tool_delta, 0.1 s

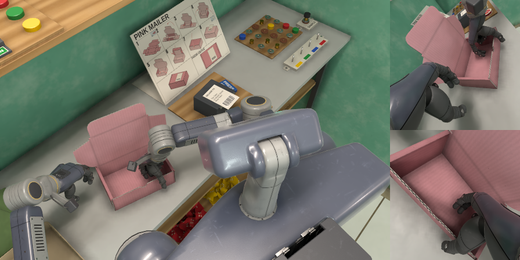R -135 1086 673, 23 94 -26, -65 34 68, 70, tips 14 6 125, 24 93 124, 6 89 126, -10 40 66, -22 39 60. L -337 983 579, 4 99 14, -40 15 -90, 44, tips 15 -17 125, 24 -76 125, 6 -77 125, -10 -40 67, -21 -40 59. Base. Camera 1117, 0 78 63, 100 1 0

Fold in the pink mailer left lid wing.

R497499522509499501512t500500500i500513498m501511502r500500500l500500499 L477512500511500489499t500500500i500500500m500500500r500500501l500500500 B500500500
